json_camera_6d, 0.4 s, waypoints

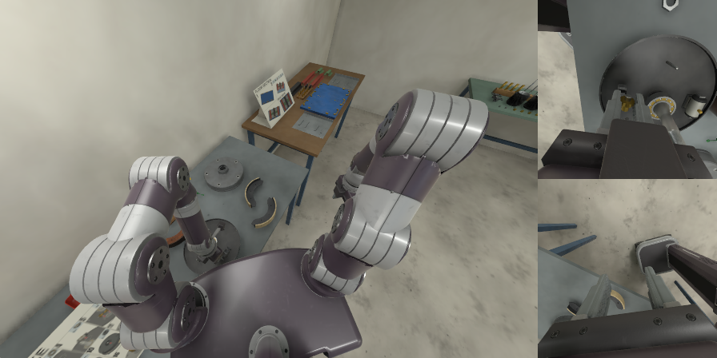R 270 92 678, 1 59 81, 17 80 -58, 54. L -219 319 744, -1 58 82, -82 -48 33, 22. Base. Camera 913, 0 -59 -81
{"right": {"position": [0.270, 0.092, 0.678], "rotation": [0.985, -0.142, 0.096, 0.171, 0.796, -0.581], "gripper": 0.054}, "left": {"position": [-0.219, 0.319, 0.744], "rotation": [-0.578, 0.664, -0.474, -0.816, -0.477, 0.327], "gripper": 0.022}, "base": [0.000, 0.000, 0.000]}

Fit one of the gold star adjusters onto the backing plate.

{"right": {"position": [0.269, 0.092, 0.678], "rotation": [0.985, -0.141, 0.097, 0.171, 0.796, -0.581], "gripper": 0.054}, "left": {"position": [-0.205, 0.316, 0.751], "rotation": [-0.488, 0.708, -0.511, -0.873, -0.391, 0.292], "gripper": 0.008}, "base": [0.000, 0.000, 0.000]}
